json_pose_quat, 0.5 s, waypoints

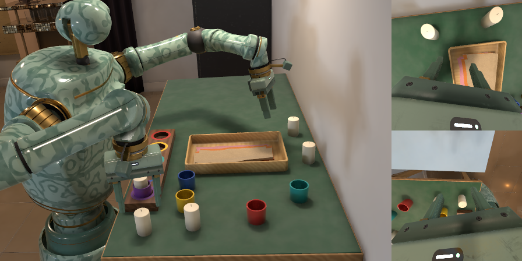R 430 -385 967, -1 -1 -100, -91 -42 1, 64. L 659 200 927, 22 -4 -97, -18 -98 0, 64. Base. Camera 743 -1031 1467, -24 87 -44, 97 23 -8
{"right": {"position": [0.430, -0.385, 0.967], "rotation": [0.006, 0.843, -0.539, -0.002], "gripper": 0.064}, "left": {"position": [0.659, 0.200, 0.927], "rotation": [0.011, 0.990, -0.088, 0.114], "gripper": 0.064}, "base": [0.000, 0.000, 0.000]}

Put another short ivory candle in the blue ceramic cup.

{"right": {"position": [0.429, -0.385, 0.967]}, "left": {"position": [0.718, 0.266, 0.907], "rotation": [0.004, 0.991, -0.023, 0.134]}}
